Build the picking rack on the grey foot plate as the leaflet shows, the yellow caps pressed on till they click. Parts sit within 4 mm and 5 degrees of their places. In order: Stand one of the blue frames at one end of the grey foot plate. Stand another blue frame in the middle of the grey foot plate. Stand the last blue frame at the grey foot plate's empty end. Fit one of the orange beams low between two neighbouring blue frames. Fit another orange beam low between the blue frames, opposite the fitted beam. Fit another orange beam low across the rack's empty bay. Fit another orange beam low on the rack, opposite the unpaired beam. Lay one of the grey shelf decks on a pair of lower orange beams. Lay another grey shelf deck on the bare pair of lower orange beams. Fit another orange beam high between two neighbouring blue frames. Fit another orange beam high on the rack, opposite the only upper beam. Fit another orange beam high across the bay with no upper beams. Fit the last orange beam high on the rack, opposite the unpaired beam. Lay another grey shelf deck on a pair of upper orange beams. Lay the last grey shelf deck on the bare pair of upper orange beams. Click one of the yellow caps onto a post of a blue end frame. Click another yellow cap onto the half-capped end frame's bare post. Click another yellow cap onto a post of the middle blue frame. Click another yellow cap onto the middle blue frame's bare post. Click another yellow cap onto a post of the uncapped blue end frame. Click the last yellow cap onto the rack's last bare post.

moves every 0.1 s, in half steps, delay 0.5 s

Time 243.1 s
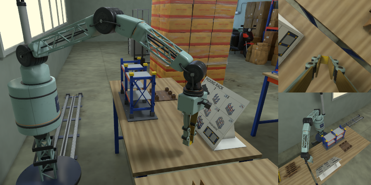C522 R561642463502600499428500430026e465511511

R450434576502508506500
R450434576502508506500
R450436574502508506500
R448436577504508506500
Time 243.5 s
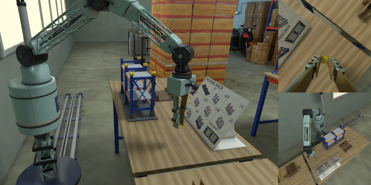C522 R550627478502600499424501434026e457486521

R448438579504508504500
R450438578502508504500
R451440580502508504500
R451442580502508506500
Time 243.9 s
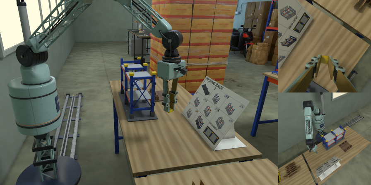C522 R540613494502600498421501439026e447467531

R451444582504506506500
R453448584504506506500
R453450588502508504500
R455454590502508504500
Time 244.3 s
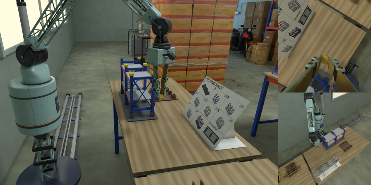C522 R529600511502600498417501444026e436451542

R454458592502508504500
R456464596504508504500
R456470598504508504500
R458474600504508504500
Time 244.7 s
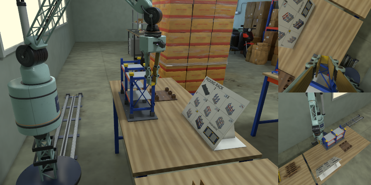C522 R518589528502600499415501448026e424438554

R460480602502508504500
R462484603502508504500
R462486603504508504500
R462488603504508504500
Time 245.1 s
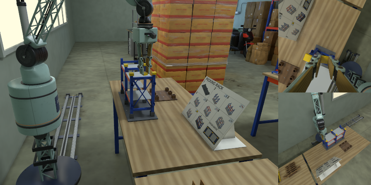C522 R508580548502600499412501453026e413429565

R463492605504508504500
R463496607504506502500
R463496605504506502500
R463496605504508502500
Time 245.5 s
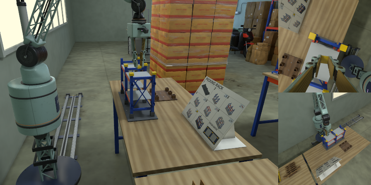C522 R500576570501600498409500459026e404423575

R463500605504508504500
R463502605504508504500
R461504606504508502500
R461506606504508502500
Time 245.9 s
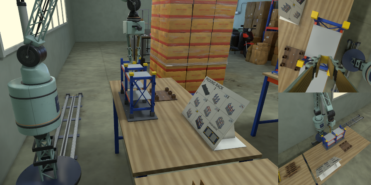C522 R491575592501600498407500464026e397420585

R461508606504506502500
R460510604506506501500
R460510600506506501500
R465510589504506502500
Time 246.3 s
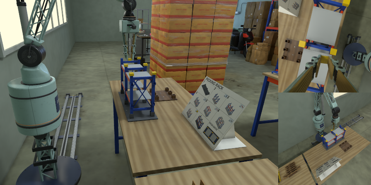C522 R483574614501600498405500469026e392418594

R470510579504506504500
R477510564504504504500
R482508550504504502500
R489506533
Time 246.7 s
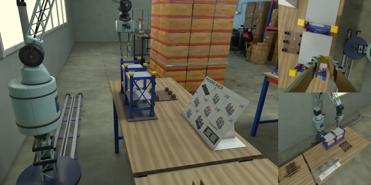C522 R474576636501600498403501474026e388417603

R494504521
R497502508
hold
hold
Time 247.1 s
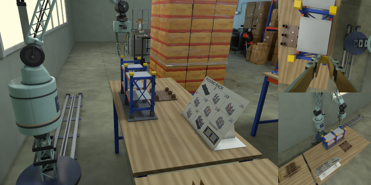C522 R468578651500600498403500478026e387418610

hold
R502506500
R502512498
R500518498
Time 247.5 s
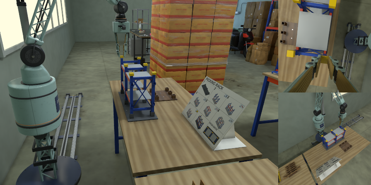C522 R466579655500600500402500479026e386418612

R500518500
R500518502
R500518500
R500518500
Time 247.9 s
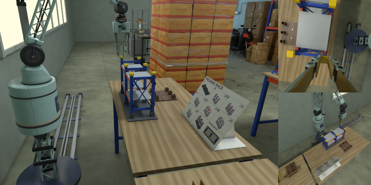C522 R467579654500600500402500479026e387418612

R500522500
hold
R500520500
R500510500
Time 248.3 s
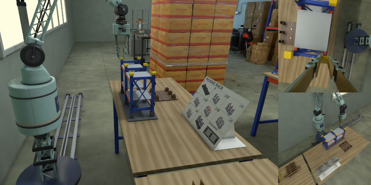C522 R466583654500600500402500479026e389419613

R500498500
hold
R500496498
hold
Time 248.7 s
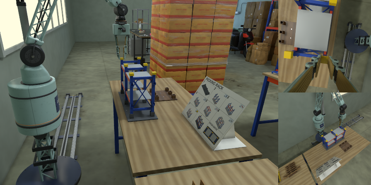C522 R466583654500600500402500479027e389420613

hold
hold
R500504500
R500510500500502500514
hold
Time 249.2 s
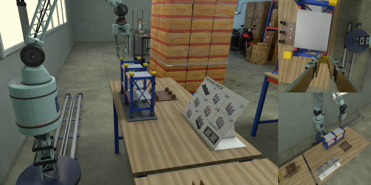C522 R466583654500600500402500479026e389420613

hold
hold
R500504500
hold
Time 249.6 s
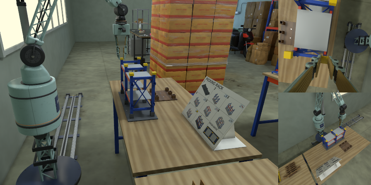C522 R466583654500600500402500479026e389420613

hold
hold
hold
R500488500
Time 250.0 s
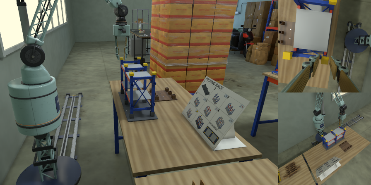C522 R467584654500600500402500479040e390420613

R500472500500500500504
R502452498
R505444492500500500518
R511450483
R512462477498500502512
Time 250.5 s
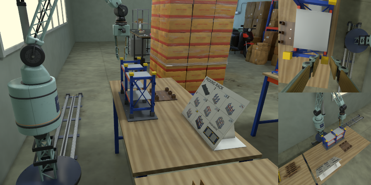C522 R466584654500600500402500479040e390420613

R514476477
R512482479500500500504
R507488485
R505492494
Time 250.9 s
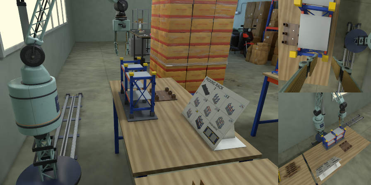C522 R467574653501600500402501479058e385417610

R504498498
hold
hold
hold
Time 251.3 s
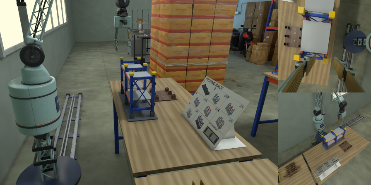C522 R470569648500600501402500479070e383416607

hold
hold
hold
hold
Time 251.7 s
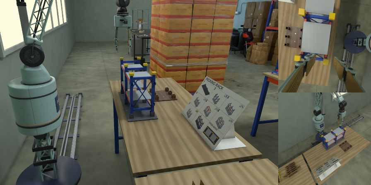C522 R470568648500600500402500479070e383416606

hold
hold
hold
hold
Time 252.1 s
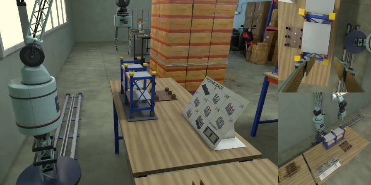C522 R470568648500600500402500479070e383416606

hold
hold
hold
hold
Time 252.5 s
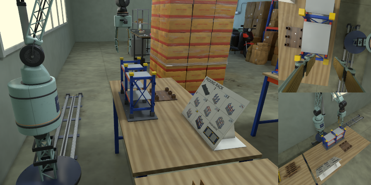C522 R470568648500600500402500479070e383416606

done
